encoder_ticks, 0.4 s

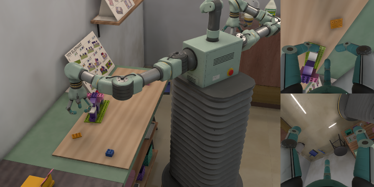R joints 121 90 -87 130 -132 154 92, 261 -427 239, 0 0 -100, 37 93 0, 142, tips 0 -82 147, 71 41 147, -71 41 147. L joints 86 104 -82 85 -127 115 41, 236 695 121, 0 -1 -100, -14 99 -1, 46, tips 0 31 133, 27 -15 132, -27 -15 133. Torso joints 348. Base. Camera -1092 1177 1056, 72 -46 -52, -55 -83 -3
3424,3076,1052,3527,541,3797,3090,142,0,-82,147,71,41,147,-71,41,147,3025,3231,1111,3013,604,3357,2515,46,0,31,133,27,-15,132,-27,-15,133,348,0,0,2048

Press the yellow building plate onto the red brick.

3423,3076,1053,3527,542,3796,3091,142,0,-82,147,71,41,147,-71,41,147,3032,3235,979,2862,713,3184,2218,46,0,31,132,27,-15,133,-27,-15,133,348,0,0,2048
